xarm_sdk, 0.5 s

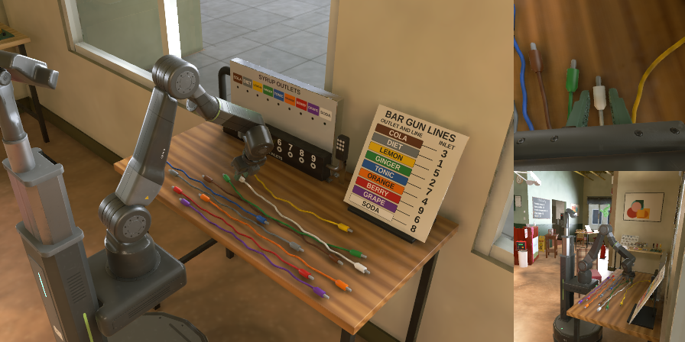R 534 2 25, 9 50 -86, 98 -19 0, 27. Base. Camera -513 -1095 1061, 59 58 -56, 70 -72 0
arm.set_servo_cartesian([534.3, 1.6, 25.5, -179.7, -30.2, 79.1])
arm.set_gripper_position(208)
base.move(0.0, 0.0, 0.0)

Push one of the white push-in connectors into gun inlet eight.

arm.set_servo_cartesian([534.4, 1.5, 19.7, -179.4, -29.8, 78.9])
arm.set_gripper_position(0)
